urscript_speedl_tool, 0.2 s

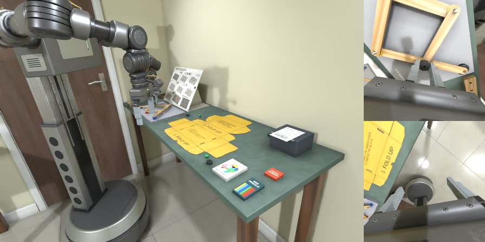R -168 261 717, 0 100 0, -24 0 -97, 110. L -246 405 1390, 0 100 0, -99 0 15, 25. Base. Camera 1261, -4 38 92, 100 10 0

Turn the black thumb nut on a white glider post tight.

speedl(in_tool([0.000, 0.000, 0.000, 0.00, 0.00, 0.00]), a=5) # right
rq_move(0) # right
speedl(in_tool([0.000, 0.000, 0.000, 0.00, -0.01, 1.86]), a=5) # left
rq_move(175) # left
set_base([0.000, 0.000, 0.00])
